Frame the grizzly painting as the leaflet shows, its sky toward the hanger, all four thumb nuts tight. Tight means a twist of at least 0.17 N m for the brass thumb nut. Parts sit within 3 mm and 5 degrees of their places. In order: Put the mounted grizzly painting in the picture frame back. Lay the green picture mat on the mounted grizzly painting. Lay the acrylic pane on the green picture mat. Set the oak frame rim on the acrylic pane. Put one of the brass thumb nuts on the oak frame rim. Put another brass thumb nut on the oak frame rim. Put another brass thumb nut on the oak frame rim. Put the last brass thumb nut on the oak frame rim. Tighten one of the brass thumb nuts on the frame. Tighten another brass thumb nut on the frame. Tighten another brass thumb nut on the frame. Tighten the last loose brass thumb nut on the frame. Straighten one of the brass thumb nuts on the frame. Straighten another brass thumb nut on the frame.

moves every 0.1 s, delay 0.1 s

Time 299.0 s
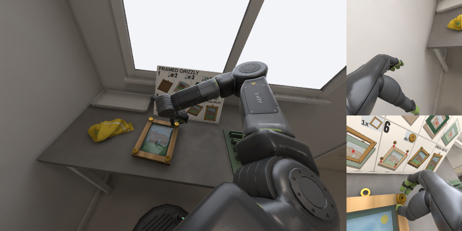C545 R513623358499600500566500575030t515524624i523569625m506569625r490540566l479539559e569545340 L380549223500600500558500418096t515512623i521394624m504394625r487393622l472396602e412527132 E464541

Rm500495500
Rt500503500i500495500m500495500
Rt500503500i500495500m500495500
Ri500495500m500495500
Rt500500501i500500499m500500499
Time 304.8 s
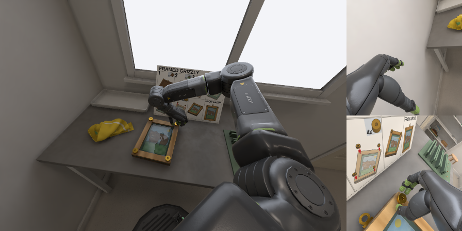C545 R514624358499600500596501528031t515524624i524570626m506570625r490541566l479539560e560546342 L380549223500600500558500418096t515512623i521394624m504394625r487393622l472396602e413527132 E464540

R501499500500446500500e528491493
R500499500501461500500
R500500500501478500500t500504501i500494500m500496501
hold
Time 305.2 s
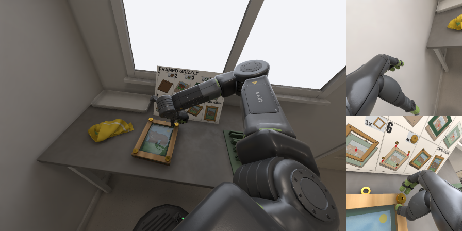C545 R514624358499600500564500577030t515525624i524569626m506569625r490541566l479539560e569544340 L380549223500600500558500419096t515512623i521394624m504394625r487393622l472396602e412527132 E464540

R500500501500498500500t500505500i500493499m500495500
Rt500506500i500493500m500494500
Rt500501500m500494500
R500499500i499500500m500495500
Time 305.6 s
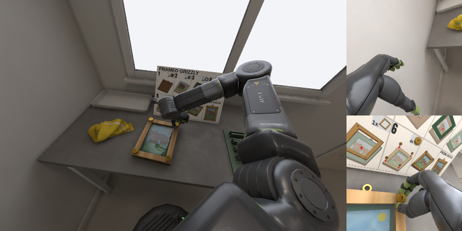C545 R514624358500600500563500578019t515528625i524562626m506562626r490541566l479539560e569544339 L380549223500600500558500418096t515512623i521394624m504394625r487393622l472396602e413527132 E464541

R500499500500512500500t500504499i499497499m500499499
R500500500499533500500t501511497i499494498m500497498r500500499l500500499
R500500501499551500500t502516496i499491498m499495497r500500497l500500497
R500500501500558500500t503518495i499490497m499493497e473506506
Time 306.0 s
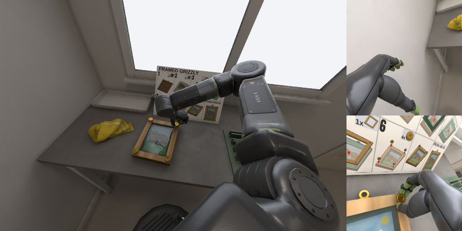C545 R514624358499600500588501548018t514529625i524561626m506562625r490541565l479539559e563545341 L380549223500600500558500418096t515512623i521394624m504394625r487393622l472396602e413527132 E464541

R500500500500558500500r500500497l501500497
R500499500499558500500i498492497m500493497r500500497l501501497
R501499501499557500500
R501499501499558500500r500500497l500500498
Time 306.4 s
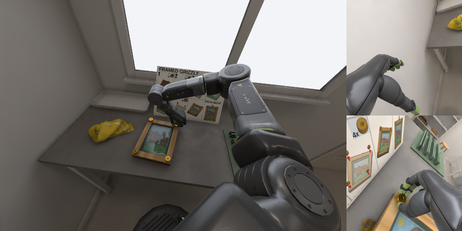C545 R513624358499600500595500470016t513530624i524560626m506561625r490541561l479540555e556549343 L380549223500600500558500418096t515512623i521394624m504394625r487393622l472396602e413527132 E464541

R501499500500558500500t505516495i498491497l500500498
R501499500500557500500r500501497l500500498e512505499
R501499501500557500500
R501499501500558501500r500501498l500501498
